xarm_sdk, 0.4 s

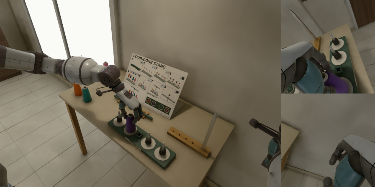R 776 -497 243, -1 -1 -100, 100 0 -1, 20, tips 24 30 133, 25 87 135, 9 54 93. L 566 53 119, 1 0 -100, -49 87 0, 32, tips 21 -30 153, 33 -82 154, 9 -82 154. Base. Camera 204 -492 789, 49 62 -61, 79 -61 1
right.set_servo_cartesian([776.3, -497.0, 242.8, -179.6, 0.4, 90.2])
right.set_gripper_position(146)
right.move_thumb(23.8, 29.9, 133.0)
right.move_index(25.1, 87.1, 134.9)
right.move_middle(8.5, 54.3, 92.8)
left.set_servo_cartesian([566.1, 53.3, 118.7, -180.0, 0.5, -150.9])
left.set_gripper_position(229)
left.move_thumb(20.9, -29.6, 153.0)
left.move_index(33.3, -82.2, 154.3)
left.move_middle(8.7, -81.8, 154.2)
base.move(0.0, 0.0, 0.0)

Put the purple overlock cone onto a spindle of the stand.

right.set_servo_cartesian([776.3, -496.9, 242.4, -179.6, 0.4, 90.2])
right.set_gripper_position(148)
right.move_thumb(23.9, 29.3, 132.8)
right.move_index(24.7, 87.1, 134.7)
right.move_middle(8.5, 54.2, 92.1)
left.set_servo_cartesian([566.3, 53.6, 119.1, -180.0, 0.5, -150.9])
left.set_gripper_position(221)
left.move_thumb(20.4, -29.0, 153.1)
left.move_index(33.4, -82.2, 154.3)
base.move(0.2, -0.2, 0.0)
